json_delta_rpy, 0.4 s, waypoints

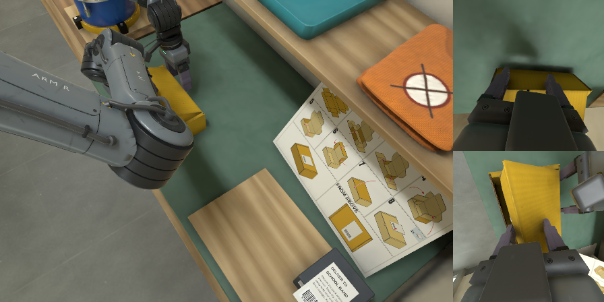R 351 -46 926, 34 17 -92, 94 -1 35, 60. L 484 0 862, -2 -17 -98, -1 -98 17, 76. Base. Camera 202 -655 1638, 28 41 -87, 82 -57 -1

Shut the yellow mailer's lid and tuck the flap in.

{"right": {"position": {"x": -1.6, "y": 1.1, "z": -12.0}, "rotation": {"roll": 0.4, "pitch": -2.7, "yaw": 0.5}, "grip": 0.63}, "left": {"position": {"x": 0.4, "y": 0.3, "z": 0.1}, "rotation": {"roll": -0.1, "pitch": -0.7, "yaw": 0.5}}, "base": {"forward": 0.2, "left": -0.1, "turn_left": 0.0}}
